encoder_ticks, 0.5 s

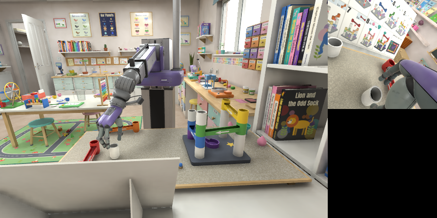R joints -3 76 85 -20 -43 34, 709 9 101, 0 0 -100, 94 -34 0, 50, tips 15 15 122, 24 80 123, 6 80 123, -8 31 78, -18 32 70. Torso joints 695. Base. Camera 1247 318 415, -94 -18 -30, -18 98 -2
2010,2916,85,1819,1556,2431,50,15,15,122,24,80,123,6,80,123,-8,31,78,-18,32,70,695,0,0,2048

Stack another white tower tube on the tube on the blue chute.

2009,2896,89,1811,1574,2443,45,15,19,122,24,77,123,6,76,123,-8,31,77,-18,33,70,695,0,0,2048
